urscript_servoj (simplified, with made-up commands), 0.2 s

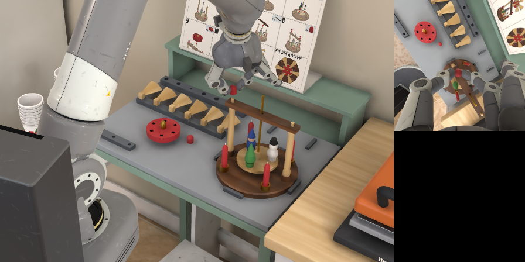R joints 25 22 9 106 1 42 10, 636 -126 250, 31 10 -95, 67 -73 14, 13, tips 0 -22 175, 30 98 176, 0 15 178, -30 103 173. Torso joints 791. Camera -658 -502 1095, 76 28 -59, 35 -94 2
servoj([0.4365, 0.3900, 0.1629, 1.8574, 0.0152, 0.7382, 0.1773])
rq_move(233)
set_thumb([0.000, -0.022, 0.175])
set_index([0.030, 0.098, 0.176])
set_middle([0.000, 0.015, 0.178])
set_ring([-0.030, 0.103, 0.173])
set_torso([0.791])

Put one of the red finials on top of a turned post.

servoj([0.4515, 0.3908, 0.1719, 1.8638, 0.0254, 0.7396, 0.1477])
rq_move(255)
set_thumb([0.000, -0.014, 0.173])
set_middle([0.000, 0.004, 0.173])
set_ring([-0.030, 0.108, 0.170])
